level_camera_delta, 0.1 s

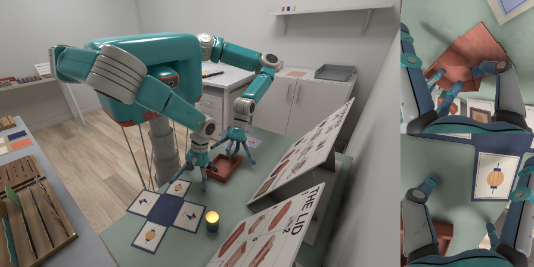R -47 491 495, -18 98 -10, -50 0 87, 113, tips 0 -64 123, 96 0 109, 0 63 123, -94 0 110. L 101 483 595, -27 87 -40, 51 49 71, 22, tips 0 18 111, 97 0 108, 0 -17 111, -95 0 110. Base. Camera 508, -3 52 85, 100 5 0

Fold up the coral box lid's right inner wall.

R496509499497500507501t500500500i501500499m500500500r514500509 L500503497502500499502t500502500i501500500m500498500r498500498 B500500500
